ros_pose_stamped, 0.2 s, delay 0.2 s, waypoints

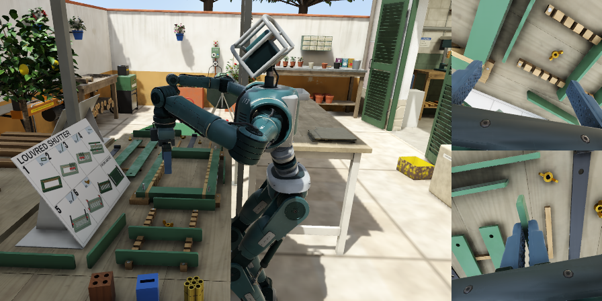R 501 -405 132, 0 3 -100, -100 -9 0, 7. L 375 382 186, 0 0 -100, -27 96 0, 110. Base. Camera 172 1317 569, 2 -94 -34, -100 -3 3
right_pose: {position: {x: 0.5008, y: -0.4053, z: 0.1316}, orientation: {x: -0.737, y: 0.676, z: 0.009, w: 0.011}}
right_gripper: {position: 0.0067}
left_pose: {position: {x: 0.3747, y: 0.3825, z: 0.1864}, orientation: {x: 0.135, y: -0.991, z: 0.000, w: 0.001}}
left_gripper: {position: 0.1100}
base: {forward: 0.0000, left: 0.0000, turn_left: 0.000}

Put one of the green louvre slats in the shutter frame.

right_pose: {position: {x: 0.4809, y: -0.3214, z: 0.1690}, orientation: {x: -0.875, y: 0.467, z: 0.076, w: 0.102}}
right_gripper: {position: 0.0002}
left_pose: {position: {x: 0.3748, y: 0.3825, z: 0.1864}, orientation: {x: 0.135, y: -0.991, z: 0.000, w: 0.001}}
base: {forward: -0.0006, left: 0.0000, turn_left: 0.000}
